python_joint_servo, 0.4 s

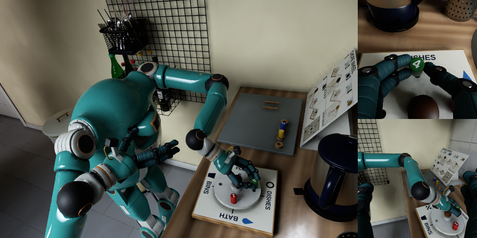R joints 31 56 32 122 130 -72 65, 343 -217 353, 22 97 -7, 98 -22 4, 126, tips 0 -75 146, 12 74 147, -12 74 147. L joints 97 25 -80 96 -147 86 6, 577 -60 87, 80 -1 -60, -1 -100 0, 16, tips 0 17 145, 12 -17 146, -12 -16 146. Torso joints 471. Base. Camera 686 -606 777, -43 68 -59, 89 44 -15
right.servo_j([0.542, 0.986, 0.556, 2.135, 2.263, -1.263, 1.143])
right.gripper.move(0.126)
right.move_thumb(0.000, -0.075, 0.146)
right.move_index(0.012, 0.074, 0.147)
right.move_middle(-0.012, 0.074, 0.147)
left.servo_j([1.691, 0.434, -1.390, 1.671, -2.559, 1.505, 0.098])
left.gripper.move(0.016)
left.move_thumb(0.000, 0.017, 0.145)
left.move_index(0.012, -0.017, 0.146)
left.move_middle(-0.012, -0.016, 0.146)
torso.move(0.471)
base.move(0.000, 0.000, 0.000)

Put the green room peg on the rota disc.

left.servo_j([1.704, 0.416, -1.364, 1.620, -2.474, 1.499, 0.041])
left.gripper.move(0.001)
left.move_thumb(0.000, 0.009, 0.142)
left.move_index(0.012, -0.011, 0.145)
left.move_middle(-0.012, -0.011, 0.145)
